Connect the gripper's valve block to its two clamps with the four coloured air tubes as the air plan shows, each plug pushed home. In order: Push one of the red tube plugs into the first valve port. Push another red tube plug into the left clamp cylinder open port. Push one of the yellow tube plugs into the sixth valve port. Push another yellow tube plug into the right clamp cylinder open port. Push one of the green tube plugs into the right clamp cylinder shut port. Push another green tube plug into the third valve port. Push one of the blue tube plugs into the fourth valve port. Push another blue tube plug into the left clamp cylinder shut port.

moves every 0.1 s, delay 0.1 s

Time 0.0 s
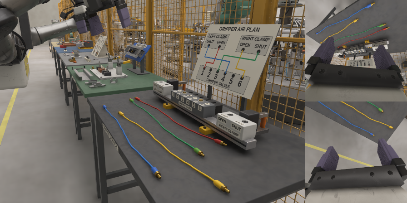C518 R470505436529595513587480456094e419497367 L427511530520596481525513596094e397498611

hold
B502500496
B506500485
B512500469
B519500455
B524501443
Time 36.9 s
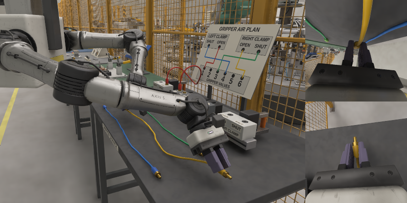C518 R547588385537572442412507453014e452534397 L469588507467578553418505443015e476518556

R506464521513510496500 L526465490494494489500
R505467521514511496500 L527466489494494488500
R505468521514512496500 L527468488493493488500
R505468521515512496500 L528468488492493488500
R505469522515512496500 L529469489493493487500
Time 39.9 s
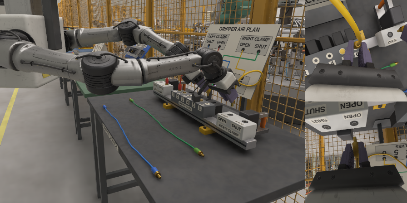C518 R569564449559576528455502589015e463534418 L555563480569572499497501400015e473509542

R499514499503503499500 L498514499499498497500
R499508499502501499500 L499508499
L500504499
R500501499500500500500
L500500500499500500500
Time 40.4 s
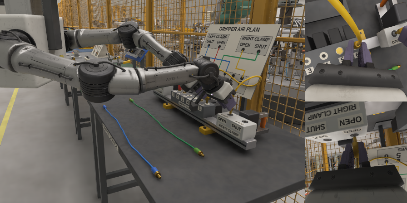C518 R569569448561573529458499591015e461539415 L554569480572570499499500400015e473513542

hold
hold
R500501500 L501501500
R501502500 L501502500
R501504500 L501504500
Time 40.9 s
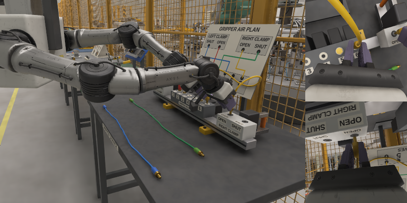C518 R569570448561574529458499591015e461539415 L554569480572570498499499400015e473513542

R500505500 L500505501
R499508500 L500507501
R498510500500500501500 L499509500
R498513499500500502500 L498511500500500501500
R497515499499500503500 L497513500500500502500
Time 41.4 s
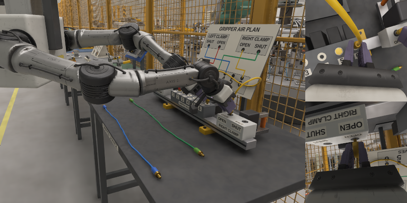C518 R569572448561573529458499591015e461540415 L554572480572569498499499400015e473514542

R496516499 L496513500
R496517499 L496514501
R495516499 L495513501
R496512499 L496509501
R498505500499500501500 L498504500501500502500e498500496
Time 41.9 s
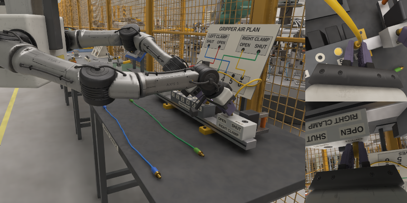C518 R569574448561573530457499590014e461542415 L555574480572569498499499400015e473516542

R500499501500501500500 L500499500500500501500
R500497501 L500497500500500500500
R501497501500500500500
hold
hold
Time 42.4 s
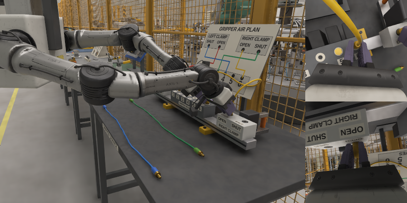C518 R569574448561573529458499591014e461541416 L555573480572570498499499400015e473516541

R501499500500500500500 L501499500
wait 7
R501499500500500500513 L501499500500500500513
hold
hold
hold
